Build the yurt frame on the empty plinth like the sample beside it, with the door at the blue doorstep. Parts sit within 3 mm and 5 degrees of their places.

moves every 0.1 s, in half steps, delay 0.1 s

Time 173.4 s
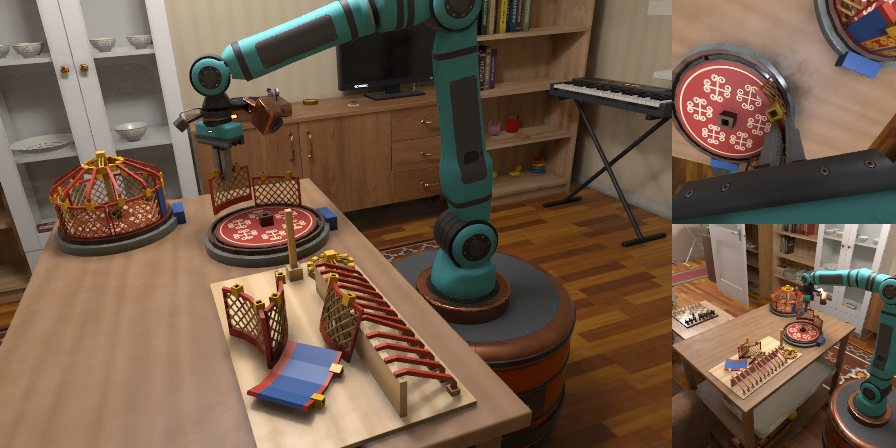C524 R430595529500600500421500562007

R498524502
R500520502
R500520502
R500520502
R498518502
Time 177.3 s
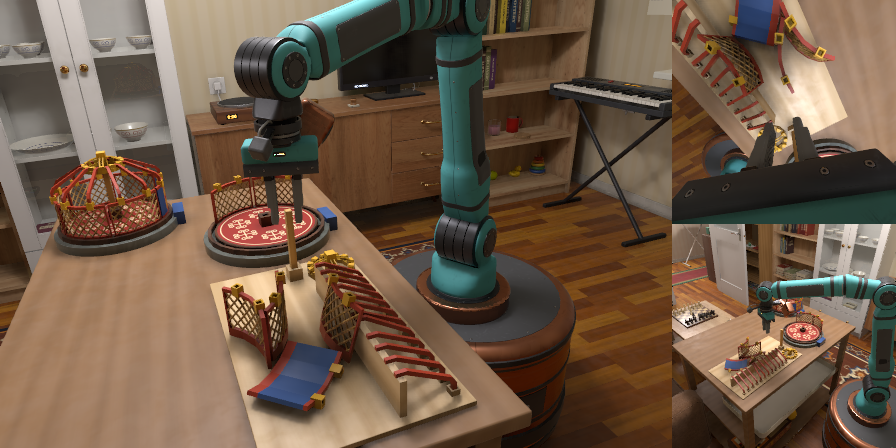C524 R479581427499600501400499491026

R554510384498474498500
R538536416498482500500
R523562452498488500500
R509568481
R502556496
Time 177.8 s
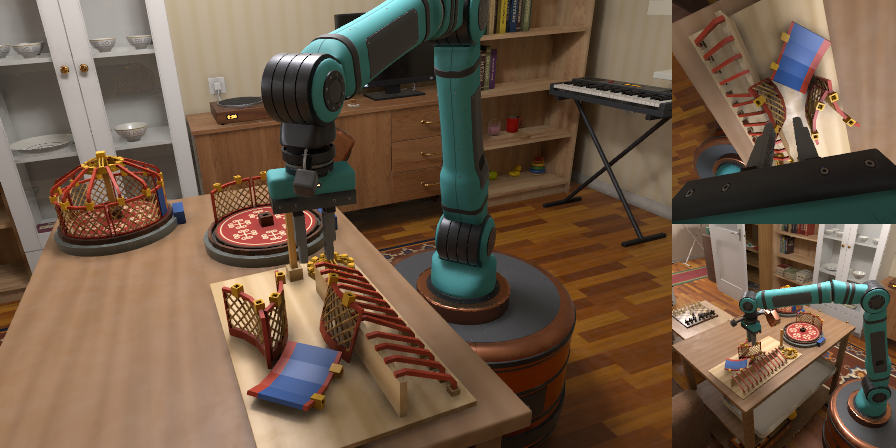C524 R489588406499600501403500476026

R500534500498500498500
hold
hold
hold
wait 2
R504502506498498506495
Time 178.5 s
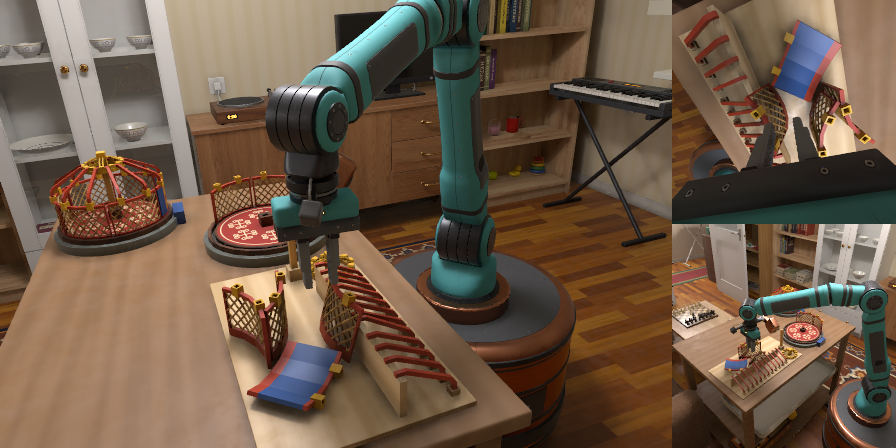C524 R489594406500600500403500475026

R509504511495494512500
R517506515492490522500
R523508518490486527500
R527510520490484531500
R525510520490486531500
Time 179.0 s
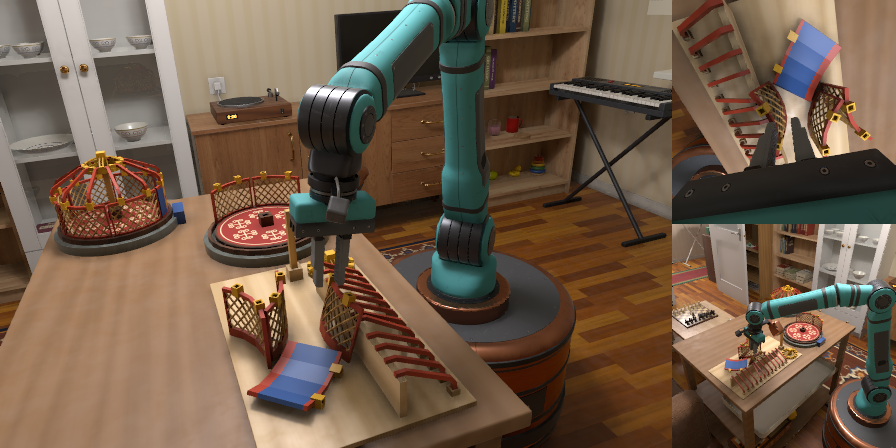C524 R493595408484599494407483468021

R519512515492490524500
R509514511495492516500
R500522504
R494526502
R492526501
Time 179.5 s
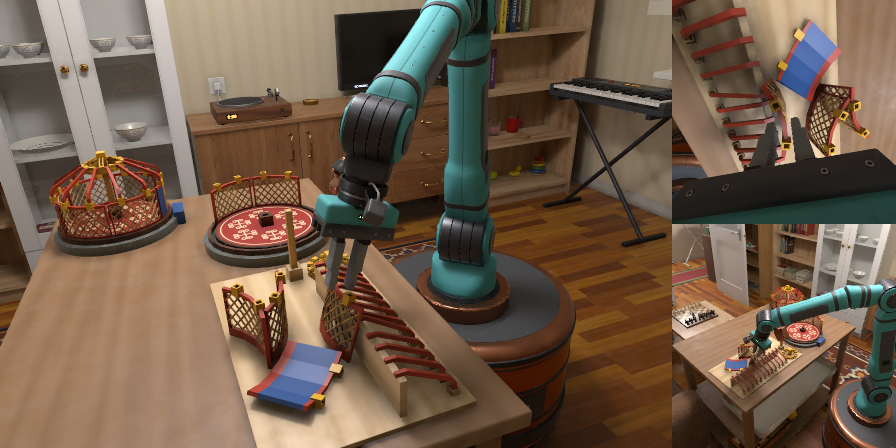C524 R495599410473596489411471464021

R492522501
R494516502
R496514502
hold
R498504502
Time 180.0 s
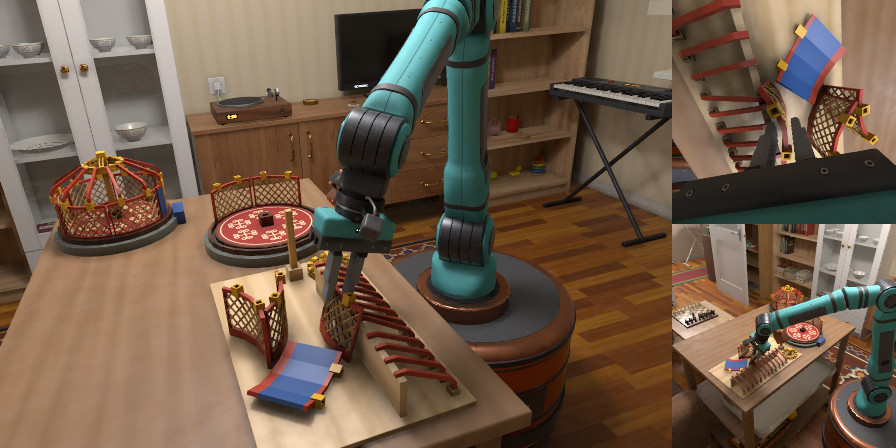C524 R494603410473596489411471464021

hold
R498500502500500500479
hold
hold
hold
hold
